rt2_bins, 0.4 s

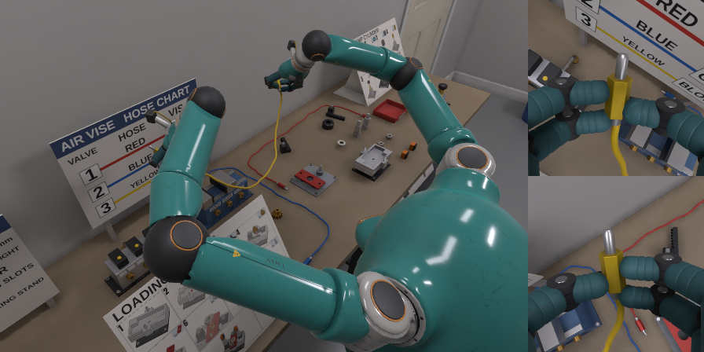R 617 -224 348, 62 -16 -77, -46 -87 -19, 6, tips 0 -13 130, 12 11 131, -12 9 131. L 619 216 346, 63 17 -76, 44 -88 17, 7, tips 0 13 128, 12 -12 130, -12 -10 130. Base. Camera -2 554 884, 49 -56 -67, -76 -65 -1

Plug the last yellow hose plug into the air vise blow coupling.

0 128 128 128 128 128 128 255 128 128 128 128 128 128 128 128 128 128 128 128 128 128 128 255 128 128 128 128 128 128 128 128 128 133 182 126
